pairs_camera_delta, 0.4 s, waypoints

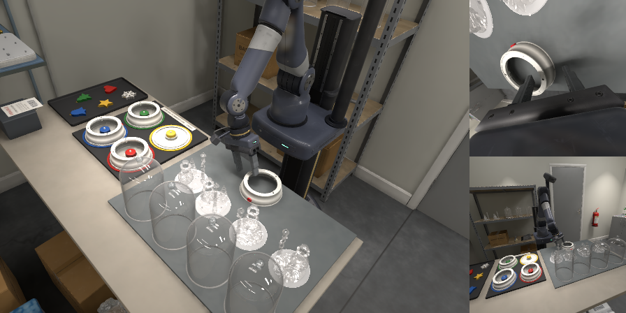R 40 41 1048, 19 89 42, -70 -18 69, 60. Base. Camera 763, 8 -75 -65

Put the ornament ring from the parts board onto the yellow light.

position x=+8 y=-15 z=-20 rotation rx=+4.2 ry=-4.3 rz=+2.6 grip=+2 | base forward=+0 left=+0 turn_left=+0.0
